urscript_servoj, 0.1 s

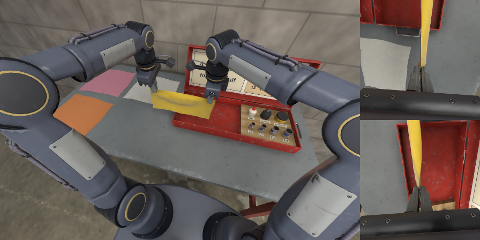R joints -32 34 12 74 -28 81 -44, 470 25 196, 15 0 -99, 99 2 15, 3. L joints -6 10 0 88 -22 75 -80, 464 263 198, 16 0 -99, -99 -2 -16, 3. Torso joints 384. Base. Camera 44 23 591, 59 18 -79, 29 -96 0
servoj([-0.5609, 0.5952, 0.2103, 1.2863, -0.4842, 1.4183, -0.7683]) # right
rq_move(248) # right
servoj([-0.1091, 0.1817, 0.0013, 1.5331, -0.3767, 1.3162, -1.3896]) # left
rq_move(249) # left
set_torso([0.384])
set_base([0.000, 0.000, 0.0000])

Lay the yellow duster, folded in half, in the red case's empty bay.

servoj([-0.4981, 0.5625, 0.1968, 1.3018, -0.5001, 1.3877, -0.8399]) # right
rq_move(242) # right
servoj([-0.1600, 0.2465, 0.0273, 1.4903, -0.3919, 1.3053, -1.3073]) # left
rq_move(243) # left
set_base([0.000, 0.000, 0.0003])
